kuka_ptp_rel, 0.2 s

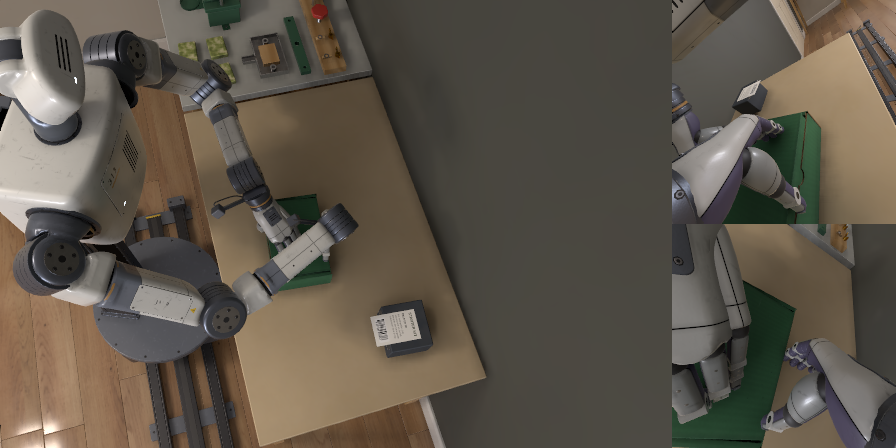R joints 50 2 -56 63 54 -81 -45, 552 42 866, 1 -31 -95, -3 95 -31, 84, tips 15 -3 125, 22 96 125, 4 96 125, -12 97 122, -26 94 107. L joints 22 31 -57 119 20 -64 24, 420 15 875, 5 -5 -100, -74 67 -7, 96, tips 11 9 124, 21 -105 125, 3 -107 125, -12 -107 122, -28 -104 103. Torso joints 781. Base. Camera 523 -508 2268, 3 40 -92, 99 10 8

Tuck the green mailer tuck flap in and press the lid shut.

R: PTP_REL {A1 0.02, A2 -0.04, A3 -0.01, A4 -0.09, A5 0.01, A6 0.02, A7 -0.03}
R: GRIP(83.2)
R: SET_index({index_x -1.4, index_y 0.6, index_z -0.8})
L: PTP_REL {A1 1.64, A2 -2.13, A3 -1.19, A4 -1.82, A5 1.94, A6 -4.94, A7 -0.40}
L: SET_thumb({thumb_x 1.6, thumb_y 1.5, thumb_z -0.4})
L: SET_index({index_x -0.5, index_y -0.9, index_z -1.1})
